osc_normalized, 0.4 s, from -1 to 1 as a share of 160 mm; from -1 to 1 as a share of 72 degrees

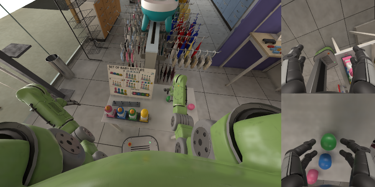R 487 -318 62, 0 0 -100, 100 -6 0, 64, tips 19 -40 147, 18 40 147, -18 41 147, -18 -40 147. L 354 471 216, 0 0 -100, 83 -56 0, 126, tips 18 74 147, 18 -74 147, -18 -74 147, -18 74 147. Base. Camera 99 -5 842, 50 -4 -87, -8 -100 0

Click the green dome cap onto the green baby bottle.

[0.002, -0.001, -0.219, -0.001, -0.004, 0.001, 0.23, 0.000, 0.037, -0.002, 0.000, -0.033, 0.000, 0.000, -0.033, 0.000, 0.000, 0.034, -0.002, 0.000, 0.000, 0.000, 0.000, 0.000, 0.000, -1.00, 0.000, 0.000, 0.000, 0.000, 0.000, 0.000, 0.000, 0.000, 0.000, 0.000, 0.000, 0.000, 0.000, 0.000, 0.000]
